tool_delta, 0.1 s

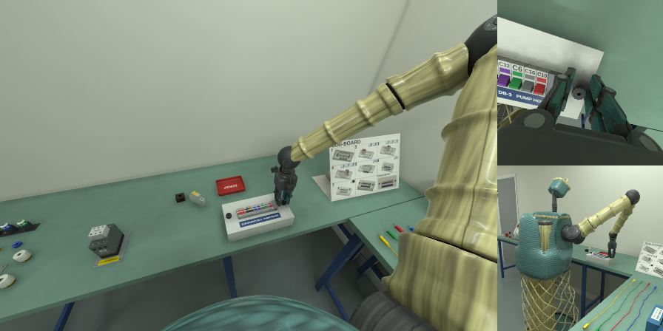R 153 590 497, 1 100 -1, 96 -1 28, 28. Base. Camera 675, 0 62 78, 100 0 0

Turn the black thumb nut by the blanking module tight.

R473498500500500500499 B500500500
